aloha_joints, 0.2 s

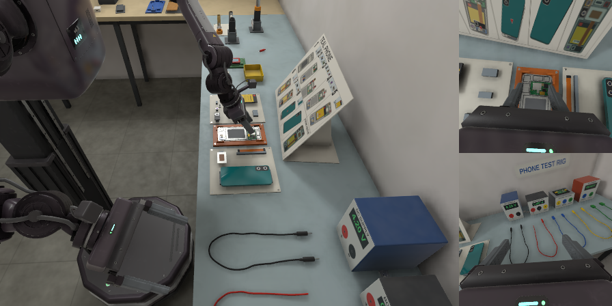R joints 1 102 -93 139 74 -22 -117, 322 -385 222, 88 -15 -46, -20 -98 -7, 110. L joints 67 40 -108 95 -32 -43 -52, 527 153 44, 52 0 -85, 0 -100 0, 52. Torso joints 816. Base. Camera 412 -585 681, 4 69 -73, 100 -5 0
[1.178, 0.705, -1.890, 1.664, -0.565, -0.745, -0.899, 0.47, 0.026, 1.780, -1.619, 2.432, 1.284, -0.381, -2.046, 1.00, 0.816, 0.000, 0.000, 0.000]

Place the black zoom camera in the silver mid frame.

[1.216, 0.836, -1.958, 1.774, -0.502, -0.732, -0.939, 0.19, 0.025, 1.778, -1.620, 2.432, 1.287, -0.381, -2.048, 1.00, 0.817, 0.000, 0.000, 0.000]
